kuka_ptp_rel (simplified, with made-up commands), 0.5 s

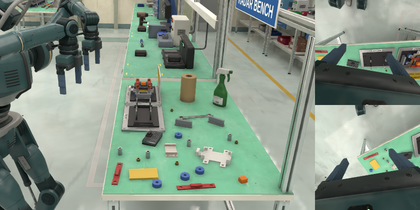R joints 125 31 -98 100 -59 95 -112, 404 -103 1190, 0 0 -100, 0 100 0, 110. L joints -16 127 37 123 -51 84 -132, 328 256 1162, 0 0 -100, 0 100 0, 110. Torso joints 430. Base. Camera 975 -1173 1619, -21 90 -39, 97 24 3

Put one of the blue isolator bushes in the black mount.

R: PTP_REL {A1 -0.02, A2 -0.10, A3 -0.01, A4 -0.09, A5 0.00, A6 0.01, A7 0.00}
L: PTP_REL {A1 -0.02, A2 -0.07, A3 -0.05, A4 -0.03, A5 -0.06, A6 0.01, A7 -0.07}
SET_base({forward 27.7, left 5.0, turn_left 4.51})
